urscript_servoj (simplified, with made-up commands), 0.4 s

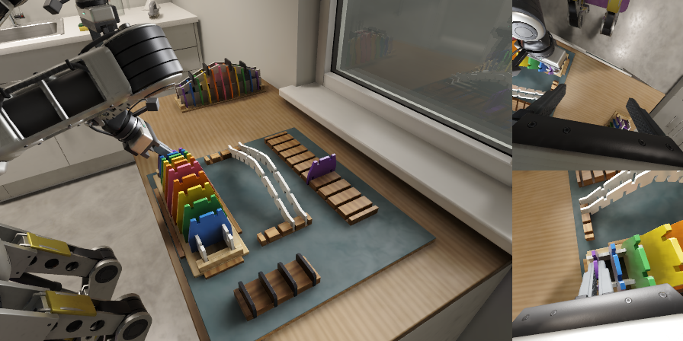R joints 106 17 -121 124 -124 80 127, 413 -72 80, 58 -13 -81, -21 -98 1, 6. L joints 120 32 -93 101 -62 98 -110, 390 104 294, 0 0 -100, 0 100 0, 110. Torso joints 348. Base. Camera 179 -728 528, 48 63 -61, 77 -64 -5
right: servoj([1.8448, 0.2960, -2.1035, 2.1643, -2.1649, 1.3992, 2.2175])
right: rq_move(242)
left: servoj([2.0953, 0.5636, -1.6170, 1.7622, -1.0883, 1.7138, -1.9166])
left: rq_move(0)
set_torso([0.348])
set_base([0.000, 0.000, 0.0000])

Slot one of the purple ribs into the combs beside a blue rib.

right: servoj([1.8415, 0.2943, -2.1065, 2.1643, -2.1700, 1.3993, 2.2216])
right: rq_move(219)
set_base([0.000, 0.000, 0.0001])
